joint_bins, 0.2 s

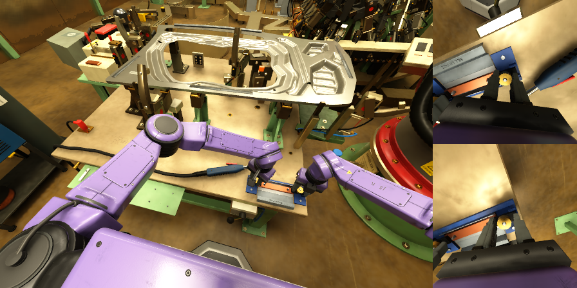R joints 73 59 82 106 51 85 37, 462 -258 38, 0 0 -100, -21 -98 0, 38. L joints 85 0 68 74 68 80 -159, 463 -74 38, 0 0 -100, 54 84 0, 26. Torso joints 678. Base. Head 14 53. Camera 122 18 706, 58 15 -80, 24 -97 0

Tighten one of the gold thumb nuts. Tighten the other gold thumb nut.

128 128 128 128 128 128 126 102 128 128 128 128 128 128 128 0 128 128 128 128 128 128
